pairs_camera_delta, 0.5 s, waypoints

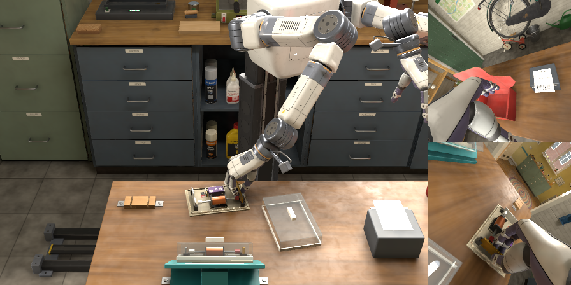R 75 141 1510, -6 73 68, -97 13 -23, 3, tips 15 37 124, 24 56 125, 6 54 125, -10 43 56, -22 42 51. L 527 -92 1367, 0 82 57, -51 -49 70, 96, tips 15 12 123, 21 -106 124, 4 -106 125, -13 -107 122, -28 -104 102. Base. Camera 1009, 0 -82 -57

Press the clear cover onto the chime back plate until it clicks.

R: position x=+0 y=-13 z=-8 grip=+11 thumb thumb_x=+0 thumb_y=-5 thumb_z=+0 index index_x=+0 index_y=+5 index_z=+0 middle middle_x=+0 middle_y=+7 middle_z=+0 ring ring_x=+0 ring_y=-2 ring_z=+7 little little_x=+0 little_y=-2 little_z=+6 | L: position x=+0 y=+0 z=+0
